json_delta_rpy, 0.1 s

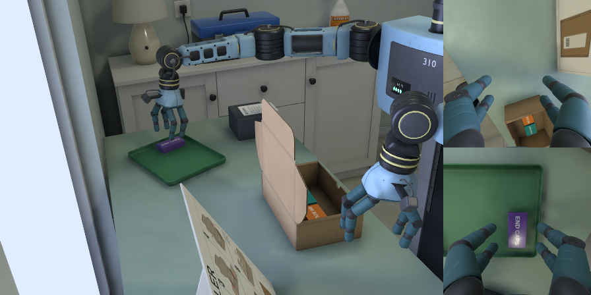R 600 -478 65, 13 3 -99, 24 -97 0, 63, tips 19 -40 131, 19 39 132, -19 39 131, -19 -41 131. L 483 274 140, 16 -8 -98, 88 -45 18, 80, tips 19 48 131, 19 -48 131, -19 -48 131, -19 47 131. Base. Camera 978 758 661, -36 -81 -46, -90 43 -6

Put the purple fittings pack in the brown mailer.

{"right": {"position": {"x": 0.1, "y": 0.0, "z": -4.8}, "rotation": {"roll": 0.0, "pitch": 0.0, "yaw": -0.3}, "grip": 0.50, "thumb": {"thumb_x": 0.0, "thumb_y": 1.6, "thumb_z": 0.0}, "ring": {"ring_x": 0.0, "ring_y": 1.7, "ring_z": 0.0}}}
